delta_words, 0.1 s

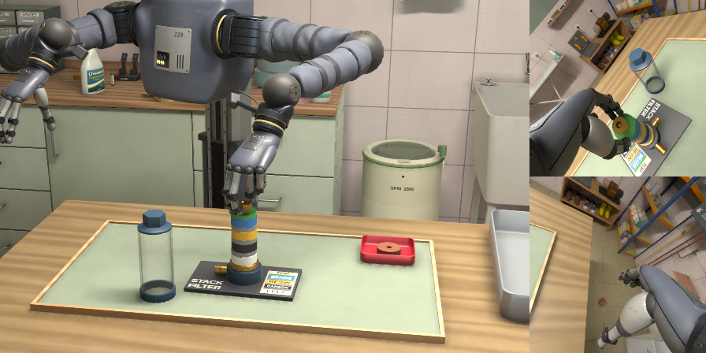R -509 452 1604, 0 100 0, -58 0 -81, 96, tips 15 -12 123, 21 106 124, 4 106 125, -13 107 122, -28 104 102. L -37 519 1350, 0 100 1, 55 -1 83, 39, tips 15 -20 124, 23 -74 126, 6 -74 125, -10 -40 66, -22 -40 58. Base. Camera 693, 0 33 95, 100 0 0

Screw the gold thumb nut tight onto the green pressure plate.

R right 0 L left 1 up 1 near 1 ccw 20 open 1t500500500i500500500m500500500r500500500l501501501 B500500500
